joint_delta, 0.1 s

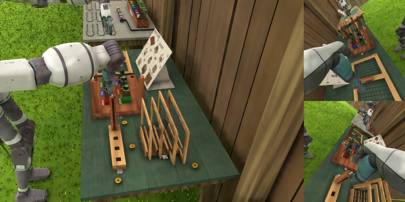R joints 75 66 -74 96 115 -66 -64, 612 -334 285, 0 3 -100, 11 99 3, 48, tips 22 24 153, 34 92 155, 9 92 155. L joints 51 60 -35 83 102 -85 -69, 641 455 276, 0 0 -100, -17 99 0, 119, tips 22 14 152, 30 -130 154, 6 -130 154. Torso joints 564. Base. Camera 569 -1377 939, 18 79 -58, 98 -20 3

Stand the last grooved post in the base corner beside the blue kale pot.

R501484503468509455441501t500500500i500500500m500500500 L499502501502501501500500 B500500500
